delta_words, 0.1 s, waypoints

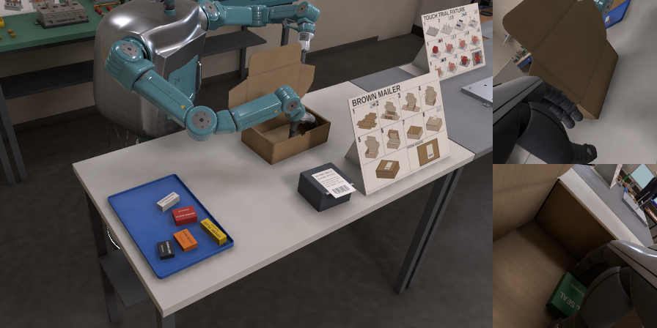R 243 888 1341, 0 100 0, 80 -1 60, 65, tips 15 7 124, 21 85 126, 4 88 125. L 243 756 1623, -2 99 -17, 9 17 98, 36, tips 15 -21 125, 21 -72 126, 4 -72 125. Base. Camera 905, 4 60 80, 100 -6 0

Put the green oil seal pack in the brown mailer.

R up 1 tipaway 0 close 26t501518499i500490500m500493500 L right 0 cw 1 open 1t500500500i500500500m500501500 B500499500
